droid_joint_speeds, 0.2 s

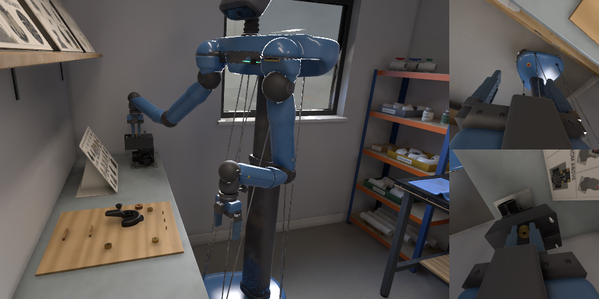R joints 75 43 67 0 -111 -136, 234 -780 1068, 0 1 -100, 87 -49 0, 23. L joints 5 -20 131 0 -111 -5, 300 234 954, 0 0 -100, 0 -100 0, 94. Torso joints 789. Base. Camera 880 945 1541, -59 -75 -30, -80 60 4

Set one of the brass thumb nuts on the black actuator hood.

[0.00, -0.02, -0.05, 0.00, 0.07, 0.00, 1.00, 0.00, 0.00, 0.00, 0.00, 0.00, 0.00, 0.00, 0.000, 0.000, 0.000, 0.00]
